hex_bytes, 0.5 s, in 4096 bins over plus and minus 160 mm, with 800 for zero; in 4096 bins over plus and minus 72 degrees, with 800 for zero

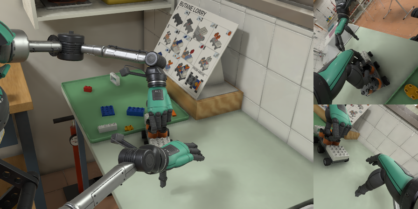R 64 610 726, 21 92 32, 68 -38 63, 96, tips 15 -12 123, 21 106 124, 4 106 125, -13 107 122, -28 104 102. L -3 611 914, 0 100 -1, -10 1 100, 8, tips 18 -30 107, 18 -62 108, 7 -44 68, -10 -42 60, -21 -40 55. Base. Camera 674, 1 49 87, 100 -1 0

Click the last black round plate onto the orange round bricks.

8008008008008008000008008008008008008008008008008008008008008008007FC80F87F7C67FF7FBFFF80080080080380C7FA8008007E37FE7F47E17FC7F17E4800800800
